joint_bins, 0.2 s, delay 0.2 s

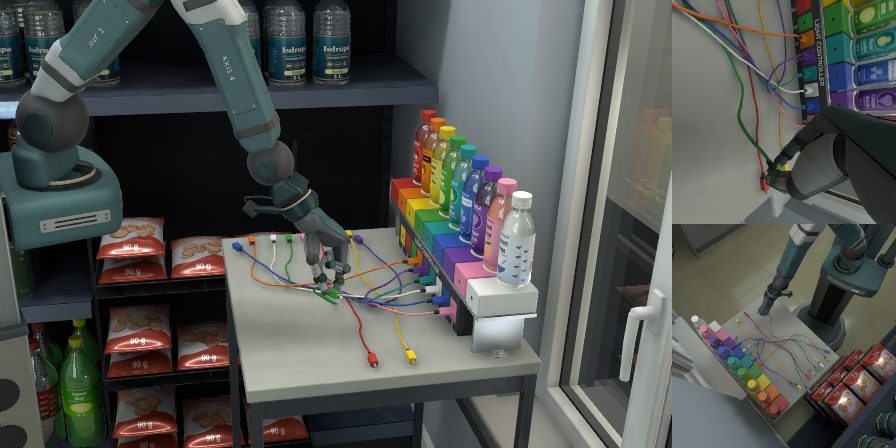R joints 36 33 128 -15 -54, 429 -294 107, -16 -49 -86, 97 9 -24, 0, tips 15 36 124, 16 59 125, 7 44 64. Torso joints 733. Base. Camera -174 -1384 752, 45 80 -39, 87 -48 1

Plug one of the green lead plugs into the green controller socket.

114 123 128 140 111 0 128 128 128 128 128 128 128 128 128 128 128 128 128
